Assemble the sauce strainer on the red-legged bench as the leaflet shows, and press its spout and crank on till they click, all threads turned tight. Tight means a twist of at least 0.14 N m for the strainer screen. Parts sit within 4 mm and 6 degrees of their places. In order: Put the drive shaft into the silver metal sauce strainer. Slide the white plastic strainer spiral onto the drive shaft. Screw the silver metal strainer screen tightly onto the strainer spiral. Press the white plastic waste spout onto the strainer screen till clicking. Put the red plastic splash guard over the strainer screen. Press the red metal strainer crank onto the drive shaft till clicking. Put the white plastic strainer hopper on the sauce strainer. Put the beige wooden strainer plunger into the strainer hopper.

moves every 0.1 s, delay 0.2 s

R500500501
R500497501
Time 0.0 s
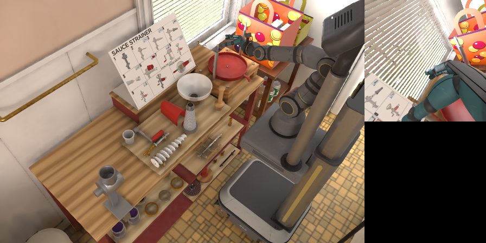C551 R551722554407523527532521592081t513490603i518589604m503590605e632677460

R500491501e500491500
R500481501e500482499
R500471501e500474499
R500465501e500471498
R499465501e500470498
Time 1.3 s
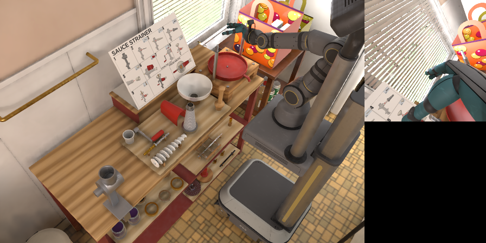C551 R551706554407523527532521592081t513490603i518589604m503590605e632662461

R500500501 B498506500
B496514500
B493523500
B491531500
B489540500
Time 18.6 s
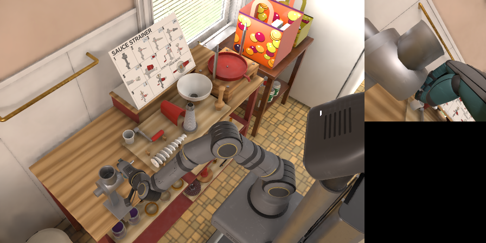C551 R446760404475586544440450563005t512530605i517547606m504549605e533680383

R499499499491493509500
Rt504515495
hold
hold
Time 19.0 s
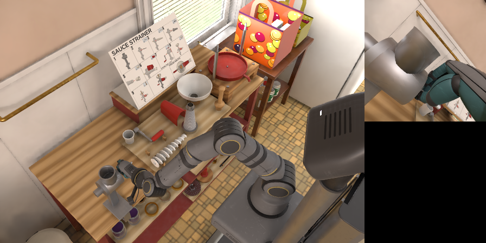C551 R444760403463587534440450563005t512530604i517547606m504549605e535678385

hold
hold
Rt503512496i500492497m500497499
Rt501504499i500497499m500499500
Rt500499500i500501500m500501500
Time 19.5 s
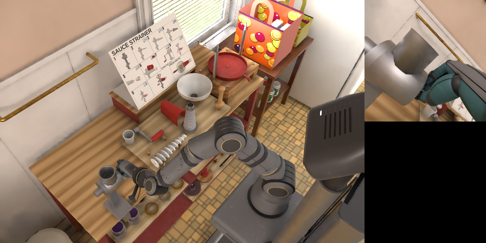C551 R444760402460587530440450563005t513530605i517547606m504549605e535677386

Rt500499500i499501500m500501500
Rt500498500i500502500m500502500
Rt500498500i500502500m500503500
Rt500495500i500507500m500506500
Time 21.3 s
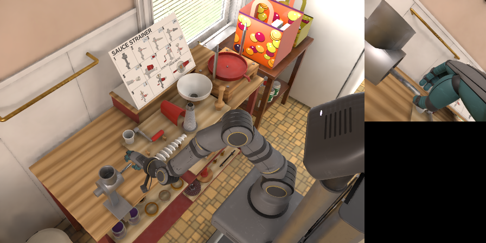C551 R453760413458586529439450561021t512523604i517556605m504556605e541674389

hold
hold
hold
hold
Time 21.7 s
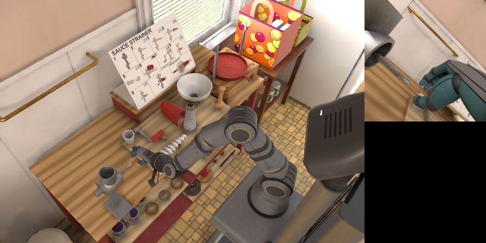C551 R457761418457586527438450560021t512523604i517556605m504556605e543672391

R499501500t500501500i500498500m500498500
R498502499t500504500i500496500m500495500
R496503497i500496500
R495503496i500495500m500495500
R495502495t500503500i500495500m500495500
R495501495i500495500
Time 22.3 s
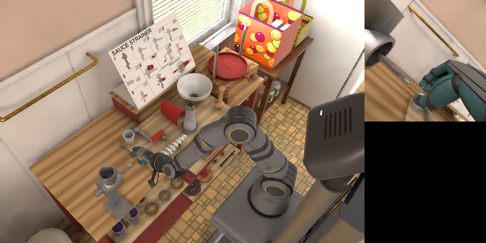C551 R457762417457586527438450560015t512525604i517553605m504552605e543672391

R495501494t500503501i500496500
R494500494t500503501
R493499493t500504500
R492497491t501504499i500497499m500498500
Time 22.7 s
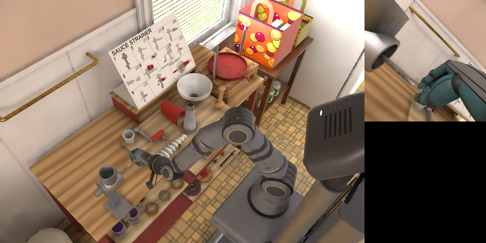C551 R455762416457586527438450560007t512528604i517548605m504547605e542673391

R490495488t501510496i500493497m500496498
R489494485t500503499i500498499m500500499
R487495483t501507498i500496499m500499499
R486496483t502510496i500494497m500498499
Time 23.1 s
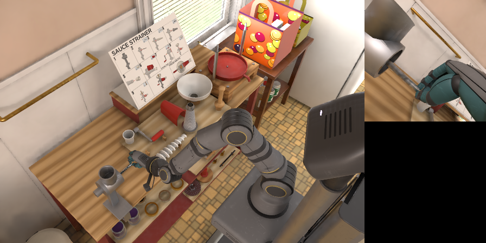C551 R453762413457586528438450560000t513533604i517545605m504546605e541674390

R487497485t503517493i499489495m500495498
R489498488t503514494
R492499490t503511496i499492497m500497499
R493499492t504509496i500492497
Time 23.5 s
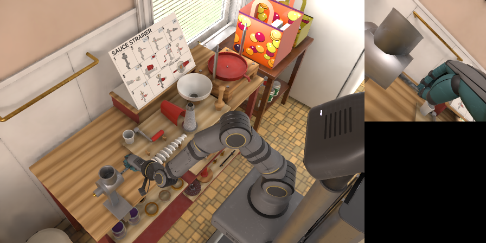C551 R449761408457586527438450560000t512538602i518543604m504544604e539675388

R496499495t503507497i500493497m500498499
Rt503505499i500494498
Rt503502500i500496499m500499500
Rt503501500i500497499
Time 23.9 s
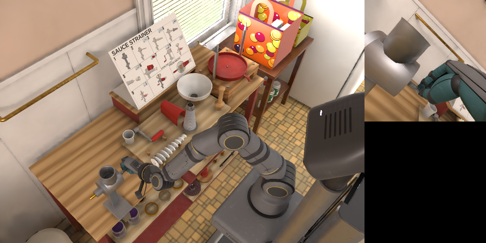C551 R447760406457586528438450560000t511539602i517544604m504545604e538676387

Rt502500500i500497499
Rt502498501i500499500m500499500
R501499501t502498501m500500501
R507497507t501491502i500506501m500507501
R516496516t501478503i500518502m500519502
R530499528499500498500t501470501i500527500m500523500
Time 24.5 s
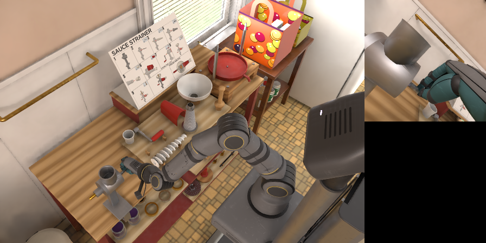C551 R447760406457586527438450560000t511538603i517544605m503545605e538676387

R542505538499500496500t501475500i500523500
R550512544499500495500i500515499m500513499
R554517547499500494500
R556520547499500494500
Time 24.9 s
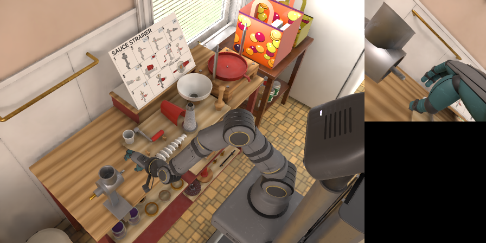C551 R455760413459587527437451560046t513509605i517569606m503567606e542673389

R557520548499500493500
R558520547499500493500
R558520547499500493500
R557521546499500493500
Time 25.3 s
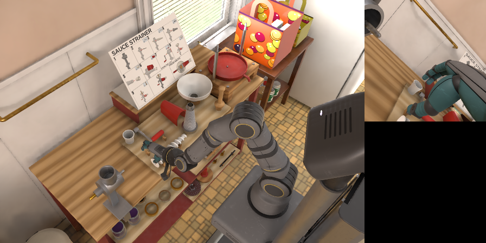C551 R471766427464589526434456560055t513505605i518573606m503573605e548670393

R554521545499500494500
R540524537499500495500
R525526528
R511522517
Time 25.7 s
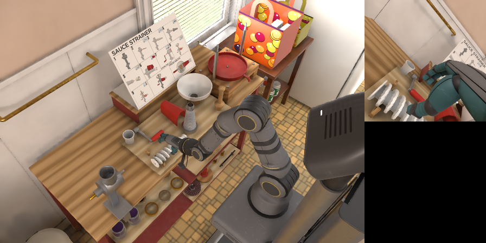C551 R488772440470592526431460561055t513505605i518574606m503573605e552669399

hold
hold
hold
hold
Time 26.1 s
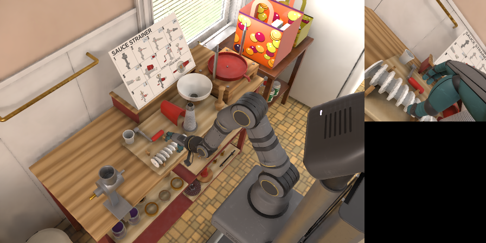C551 R492778446472593525430462561055t513505605i518574606m503573605e551672405

hold
R498507503500500499500
R495516505
R492526508e485521519
R490532509
R491531509
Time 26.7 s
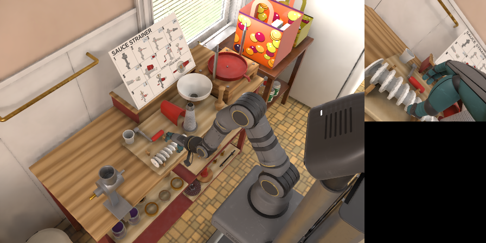C551 R492780446472593525430463561055t513505605i518574606m503573605e550674406

R493526508
R496517505
R498509503
hold
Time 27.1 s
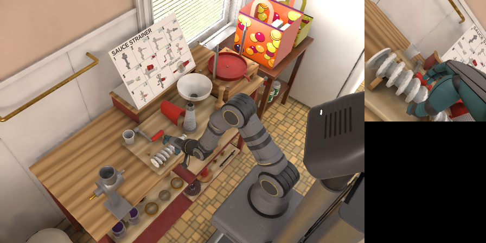C551 R489789449473593525430463561055t513505605i518574606m503573605e545681412

hold
hold
Rt500504500i500499500m500497500
Rt500506500i500496500m500495500
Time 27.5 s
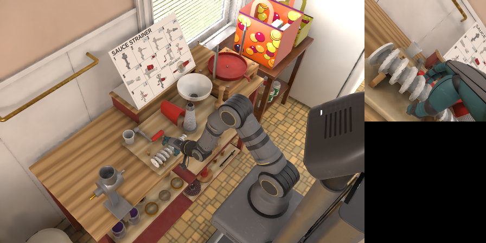C551 R488791449473593525430463561055t513505605i518574606m503573605e544683413

Rm500495500
Rt500505500i500496500m500495500
Rt500504500i500496500m500495500
Rt500504500i500496500m500494500
Rt500504500i500495500m500494500
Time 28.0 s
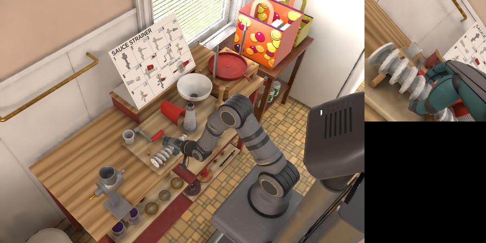C551 R488791449473593525430463561044t513511605i517569606m503567606e544683413

Rt500499500i500495500m500497500
Ri500498500m500500499
Rt500511499i500494499m500496499
Rt501524495i500488497m500493498
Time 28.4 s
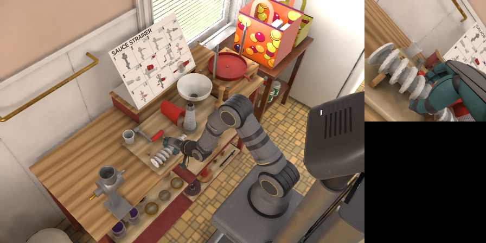C551 R488791449473593525430463561040t513512605i517565606m503563606e544683413

Rt502532491i500482495m500489497
hold
Rt503530490i499480495m500488496
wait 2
R500491501
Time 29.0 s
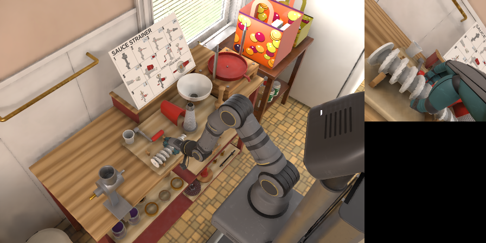C551 R488791449473593525430463561036t513515605i518564605m503562605e544683413

R499481500
R497466497500500501500
R492455492501500503500
R482451481502500506500
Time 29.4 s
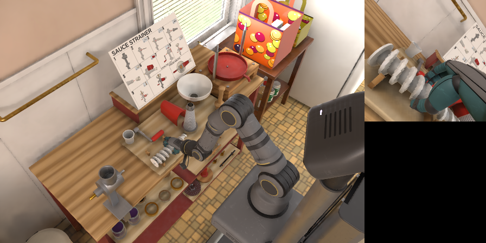C551 R488790449473593525430463561036t513515604i517564605m503562605e544682412

R472451470504499509500
R464455461505498511500
R460459457506498512500
R460463457506498512500
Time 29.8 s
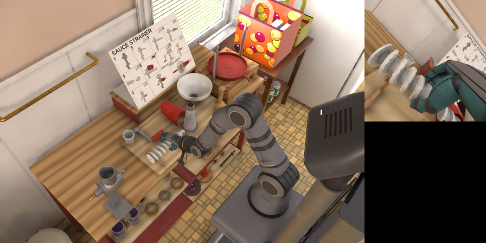C551 R484777445469591527431459560036t513515604i517564605m503562605e549674405

R462467459505498512500
R467475465504498509500
R474484471
R483492481
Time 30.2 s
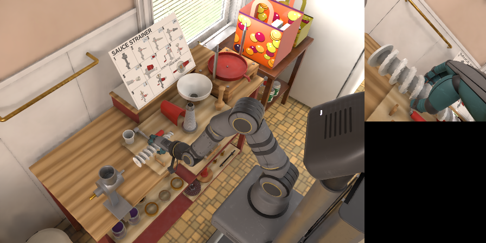C551 R472765433457585531436447556036t513515604i517564605m503562605e548671397

R490496489
R496498496500500501500
hold
hold
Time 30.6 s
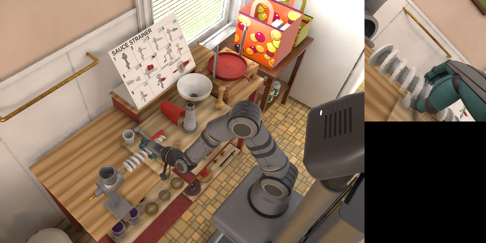C551 R465761426453582533438443554036t513515604i517564605m503562605e546671395

hold
R498499497t502530490m501489497
R495499494501500500500
R492499490
R490499489
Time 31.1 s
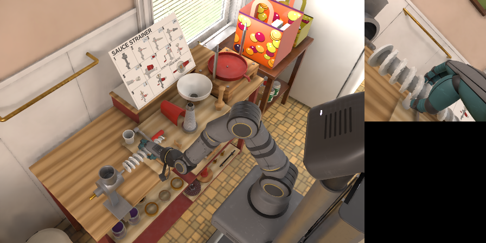C551 R465761425453582533438443554036t513515604i517564605m503562605e546671394

R490498489
R489498488
R489497488
R487497486
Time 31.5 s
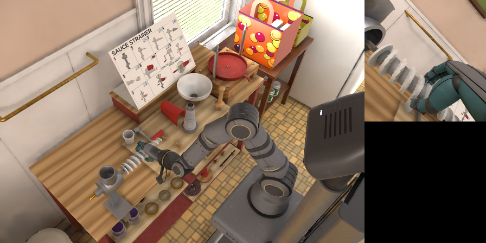C551 R462761422453582533438442553036t513515604i517564605m503562605e545672393

R484498482
R480498478
R477498474
R476499472
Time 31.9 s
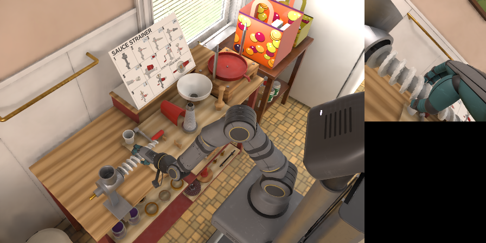C551 R458760418453582533438442553036t512515604i517564605m503562605e543673392

R478499474
R481499478
R485499483
R489499487
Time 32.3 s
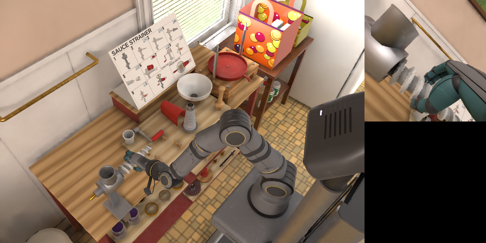C551 R451760410453582533438442553036t512515604i517564605m503562605e539675390

R493499492
R496499496500499500500
hold
hold
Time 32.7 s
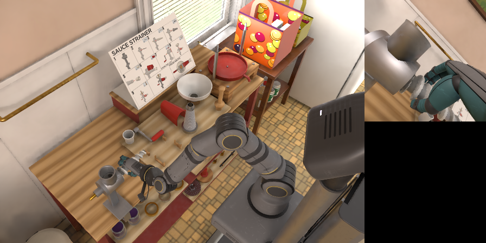C551 R447760406453582533438442553036t512515604i517564605m503562605e537677388

hold
Rt502523494i500485497m501491498
Rt501508499i500495499m500497499
Rt500499500i500501500m500501500
Rt500499500i500501500
Rt500499500i500502500m500502500
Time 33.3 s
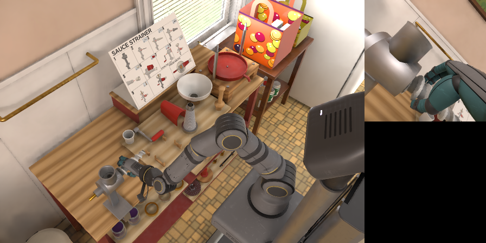C551 R447760405453582533438442553036t512514604i517564605m503562605e536677388

Rt500499500i500502500m500503500
Rt501495500i500506500m500506500
Rt501492500i500508500m500508500
Rt501494500i501506500
